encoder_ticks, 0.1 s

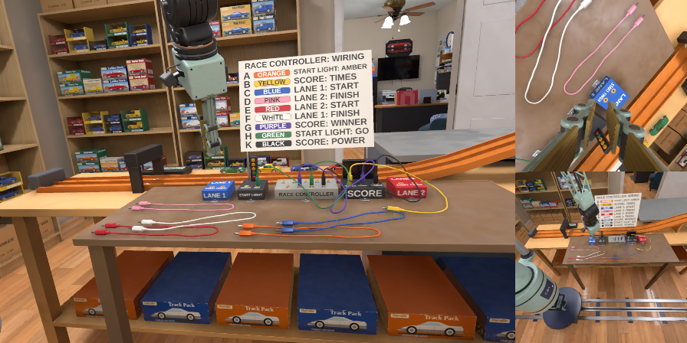R joints -33 33 133 81 26 -79, 455 450 183, -10 44 -89, -54 73 43, 20. Torso joints 200. Base. Camera 708 -307 303, -17 95 -25, 99 16 -7
1672,2423,3560,2972,2341,1146,20,200,0,0,2048

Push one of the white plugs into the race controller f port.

1680,2425,3559,2804,2375,1398,20,200,0,0,2048
